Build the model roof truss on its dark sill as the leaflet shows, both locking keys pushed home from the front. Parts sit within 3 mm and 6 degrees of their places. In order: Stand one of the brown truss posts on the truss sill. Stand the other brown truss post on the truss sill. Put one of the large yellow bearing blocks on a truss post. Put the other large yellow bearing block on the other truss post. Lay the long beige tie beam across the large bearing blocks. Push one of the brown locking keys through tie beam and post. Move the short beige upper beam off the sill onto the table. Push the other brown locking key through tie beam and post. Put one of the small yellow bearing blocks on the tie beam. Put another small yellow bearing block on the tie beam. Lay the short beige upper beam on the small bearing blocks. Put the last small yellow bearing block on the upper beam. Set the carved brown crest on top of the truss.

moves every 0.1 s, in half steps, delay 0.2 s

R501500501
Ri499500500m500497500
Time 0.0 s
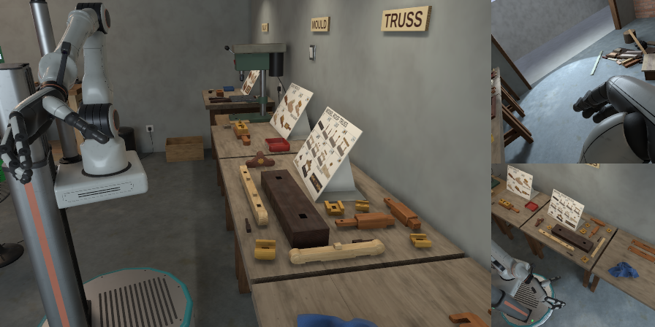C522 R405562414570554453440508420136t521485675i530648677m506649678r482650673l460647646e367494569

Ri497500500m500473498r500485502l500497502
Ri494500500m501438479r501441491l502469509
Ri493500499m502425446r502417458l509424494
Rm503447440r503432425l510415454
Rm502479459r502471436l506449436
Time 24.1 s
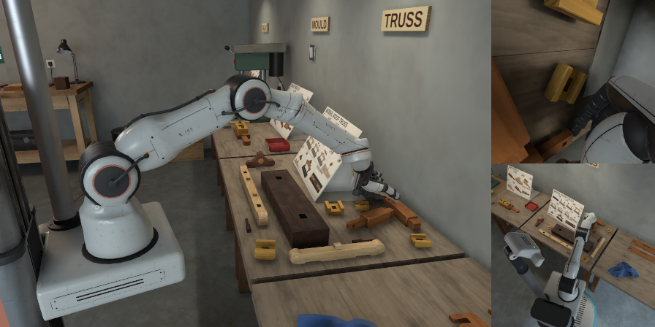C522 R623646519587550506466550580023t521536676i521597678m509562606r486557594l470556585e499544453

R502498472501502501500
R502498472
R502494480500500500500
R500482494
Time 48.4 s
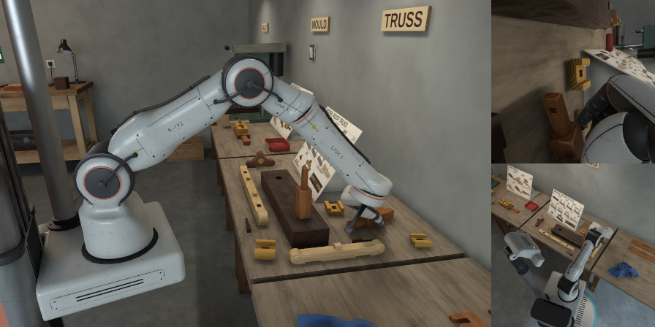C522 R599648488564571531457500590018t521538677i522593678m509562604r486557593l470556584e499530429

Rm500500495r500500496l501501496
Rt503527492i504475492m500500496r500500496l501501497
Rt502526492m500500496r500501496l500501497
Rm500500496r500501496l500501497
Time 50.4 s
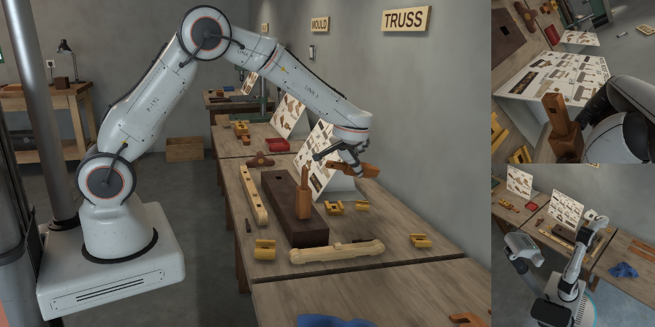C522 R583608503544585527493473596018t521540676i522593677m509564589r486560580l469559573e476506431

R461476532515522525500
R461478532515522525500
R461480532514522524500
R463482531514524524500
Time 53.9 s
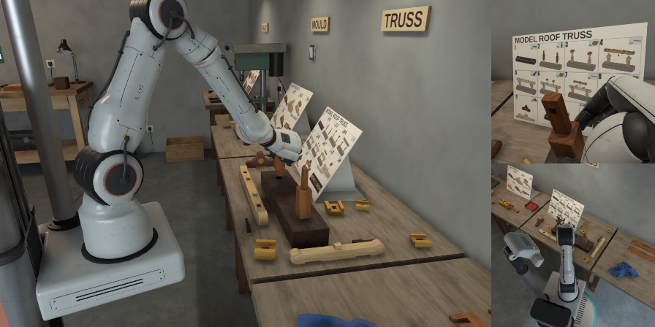C522 R529614549489570570599500516017t521540676i522593677m509564589r486560580l469559573e453497446

R500502500501502501500
R500506500
R499508499
R499506499499500501500
R500504497
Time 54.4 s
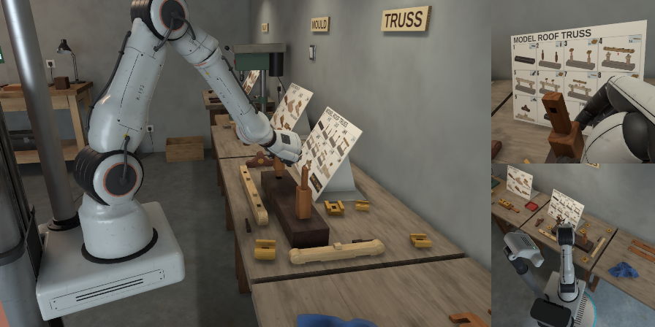C522 R529615549489570571599501515017t522540676i522593677m509564589r486561579l469559572e454498447

R500502497
R498504496
R497506497
R497508497
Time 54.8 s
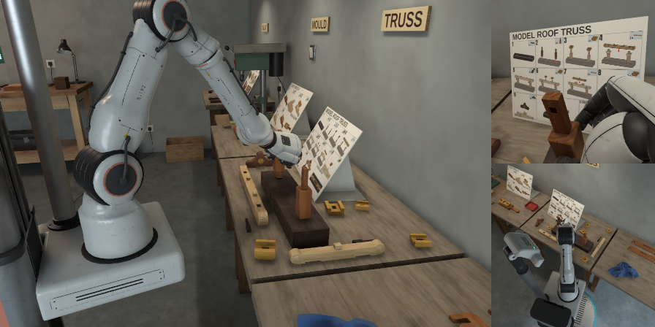C522 R530617549488570570599501515017t522540676i522593677m509564589r486561579l469559572e455499447

R500516497
R498526496
R499522499
R499512499
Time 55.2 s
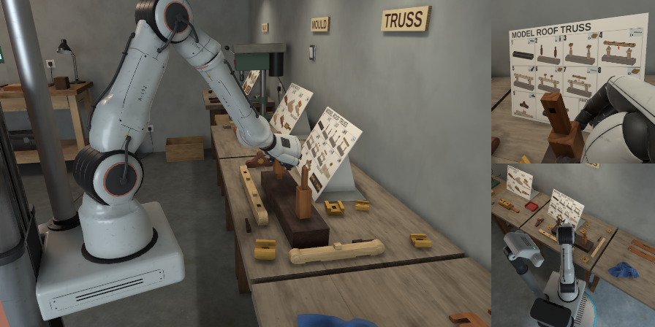C522 R529620549488570570599501515017t521540676i522593677m509564589r486561579l469559572e457500449

R498506496
R498506496
hold
hold
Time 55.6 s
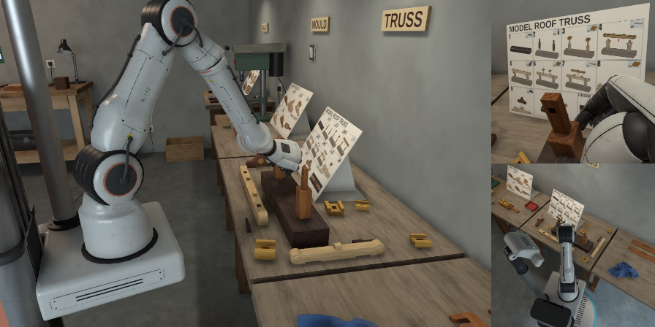C522 R529624549488570570599501515017t521540676i522593677m509564589r486561579l469559572e458501451

hold
Rt502513497i502487497
Rt501500500i500499500
Rt500499500i500501500
Rt500499500i500501500
Rt500499500i500502500
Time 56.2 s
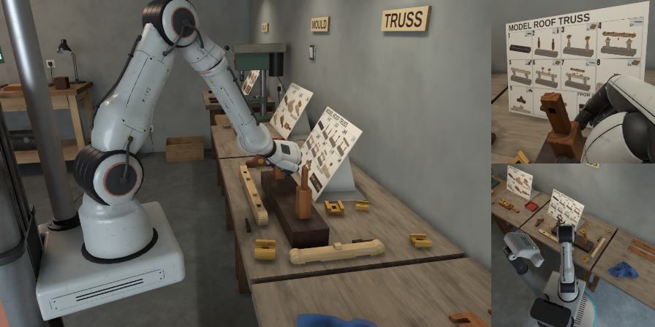C522 R529624549488570570599501515021t521538676i522595678m509564589r486561579l469559572e458501451

Rt500498500i500502500
Rt500491500i500509500m500498506r500500504l501498503
Rt500486500i500514500m500497510r500498505l501496505
Rt500483500i500517500m500498511r500497510l501498507
Rt500488500i500512500m499500508l500499505
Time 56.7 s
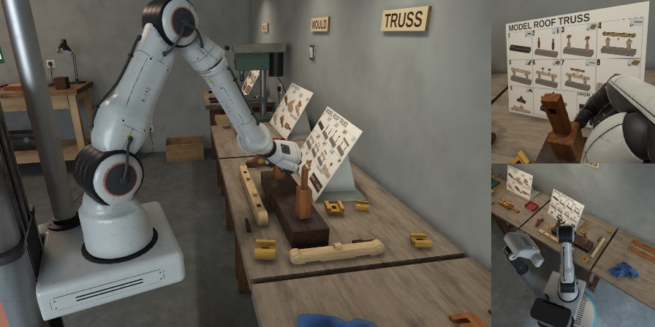C522 R529624549488570570599501515033t521529676i522604678m509562595r486560583l469557575e458501451

Rt500493500m499501506r500500505
Rr500500503l500500502
Rm500500502r500500503l501500502
Rl501500502
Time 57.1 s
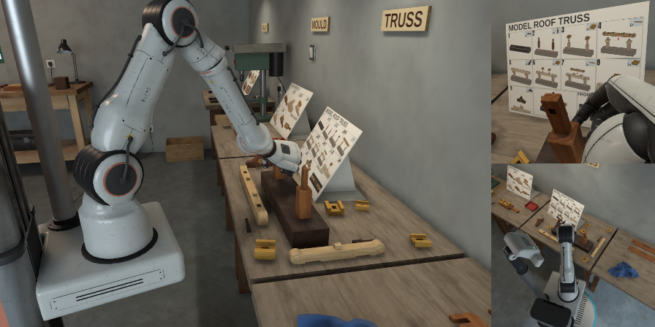C522 R529624549488570570599501515051t521517676i522616678m508562604r486558590l469556580e458501451

Rr500499502l501500502
Rl500500502
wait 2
R500488494501500499500
R501468484
R506448476501494493500
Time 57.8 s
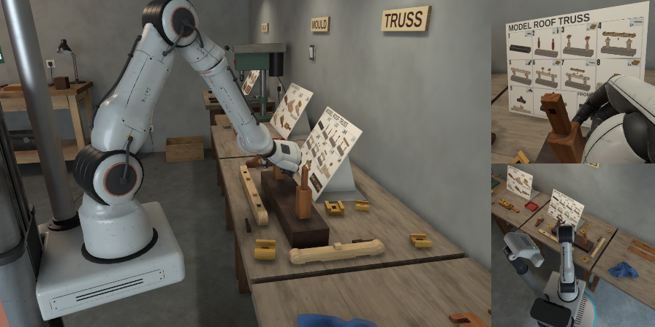C522 R529623549489570570599501515051t521516676i521616678m509562605r486557594l469556584e458501450

R512434470501486484500
R514436467501482479500
R514444467501478476500
R516460471502474474500
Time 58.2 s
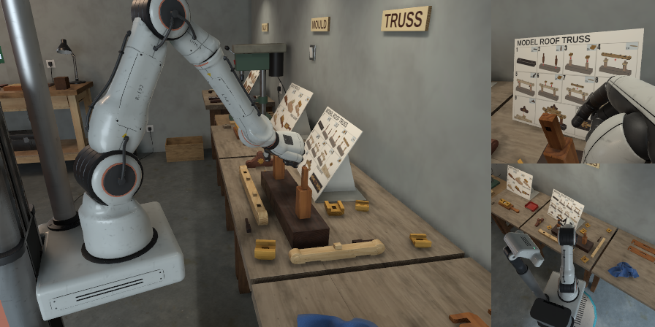C522 R532611543490571570597491523051t521516676i522616678m509562605r486557594l469556584e453496442

R517470473503474473500
R517476473502474472500
R516482471502476472500
R517486473503476473500
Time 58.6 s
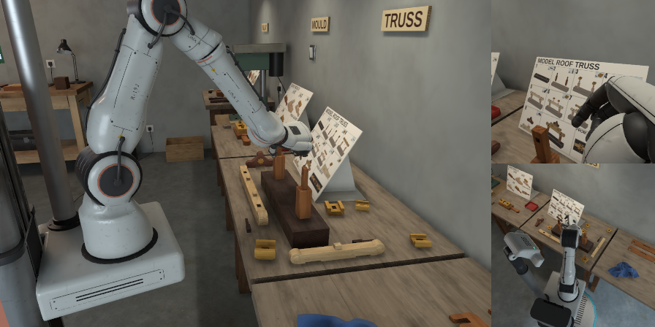C522 R536604537492572569587471540051t521516676i522616678m509562605r486557594l469556584e455496438

R518488475505476474500
R516490477503476473500
R516492474503476473500
R516494474503476473500
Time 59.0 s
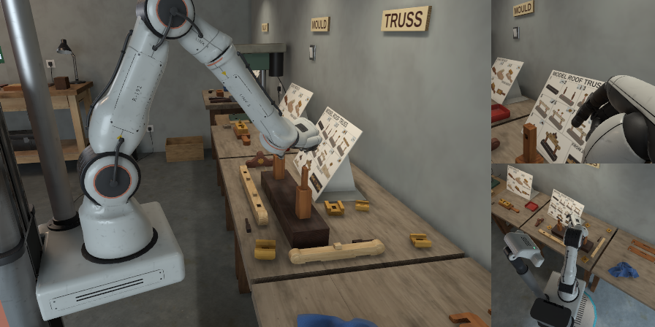C522 R540601532496573568570454554051t521516676i522616678m509562605r486557594l469556584e460497436

R516496474503476473500
R515498475503476473500
R516500474503476473500
R516502474503476473500
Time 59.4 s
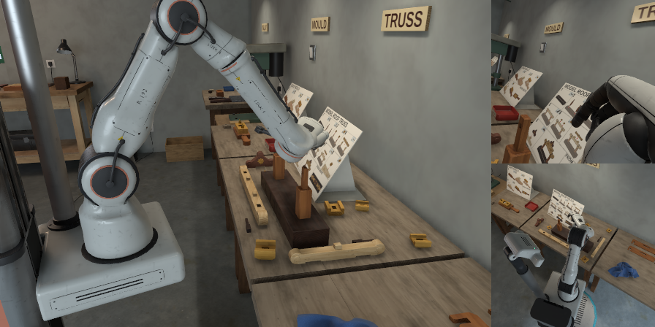C522 R544601527499572569548440564051t521516676i522616678m509562605r486557594l469556584e467501434

R516502474505476474500
R518502475503476473500
R516504477503476473500
R515504475502476474500
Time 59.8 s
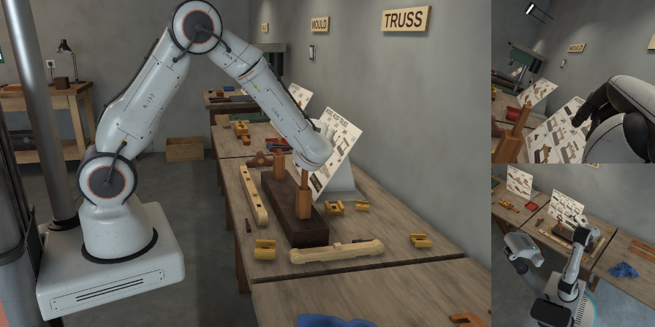C522 R547601522501571570526432568051t521516676i522616678m509562605r486557594l469556584e473504433

R515506475502476474500
R518506475503476473500
R518508475503476473500
R516510477503476473500
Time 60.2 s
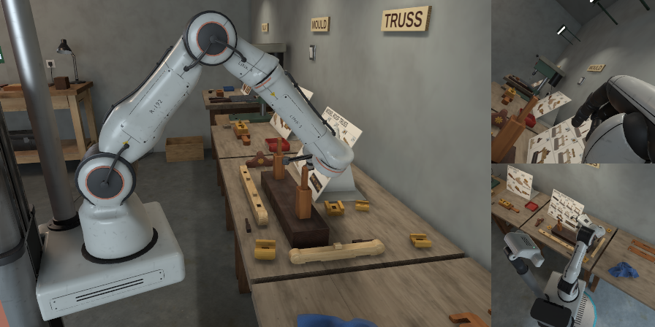C522 R551603517503569572495428569051t521516676i522616678m509562605r486557594l469556584e483511431

R515512475502476472500
R515512475502476472500
R516510477502476474500
R516512477502478474500
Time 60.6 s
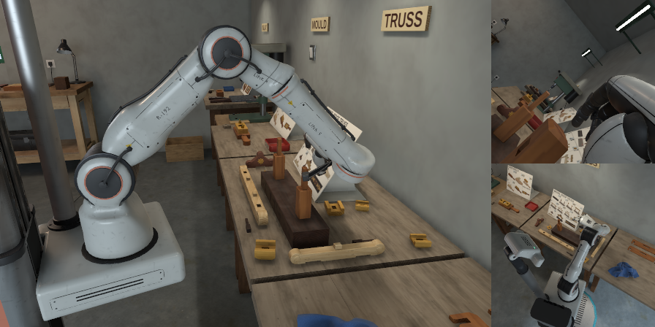C522 R555605512505567574468431565051t521516676i522616678m509562605r486557594l469556584e490518429

R516514477503478473500
R516514477502476472500
R516516477501476473500
R516516477501476473500
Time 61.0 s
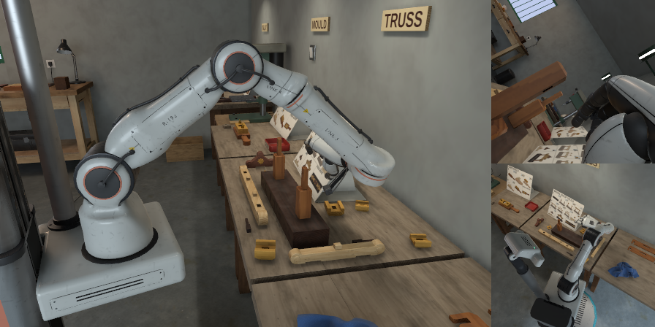C522 R559608507505565576443439556051t521516676i522616678m509562605r486557594l469556584e496525428

R516518477502476472500
R518518478503478473500
R516520477503478473500
R515520478501478473500
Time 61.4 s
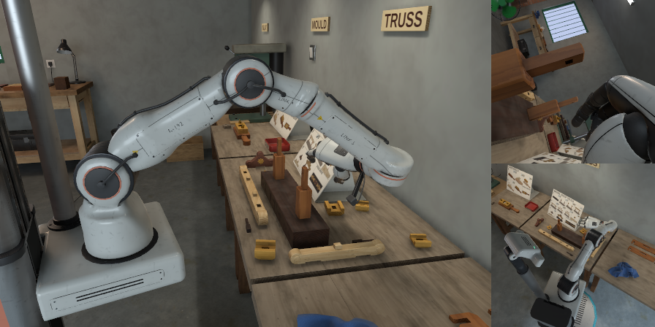C522 R563612503505563578425451544051t521516676i522616678m509562605r486557594l469556584e499531428

R516522480501478473500
R518524478502478472500
R516528477502478472500
R515528478502478472500
